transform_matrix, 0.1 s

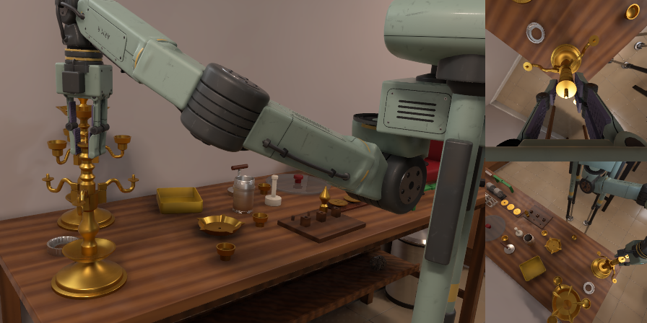R 709 252 276, 0 0 -100, -94 -35 0, 30. Base. Camera 42 813 467, 49 -84 -24, -85 -52 6
matrix: 0.346 -0.938 0.001 0.709 -0.938 -0.346 0.001 0.252 -0.001 -0.001 -1.000 0.276; gripper: 0.030
base: 0.000 0.000 0.000

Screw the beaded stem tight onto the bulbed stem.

matrix: -0.126 -0.992 0.001 0.709 -0.992 0.126 0.001 0.251 -0.001 -0.001 -1.000 0.276; gripper: 0.015
